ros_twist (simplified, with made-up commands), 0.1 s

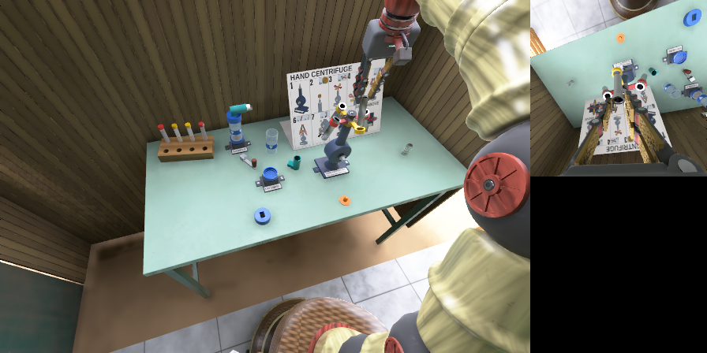R 638 59 355, 19 -4 -98, -25 96 -8, 26. Base. Camera 48 208 714, 57 13 -81, 22 -98 0

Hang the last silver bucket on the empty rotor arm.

twist: {linear: {x: -0.012, y: -0.008, z: -0.059}, angular: {x: -0.09, y: -0.09, z: 0.00}}
gripper: {position: 0.019}
cmd_vel: {linear: {x: 0.000, y: 0.000}, angular: {z: 0.00}}
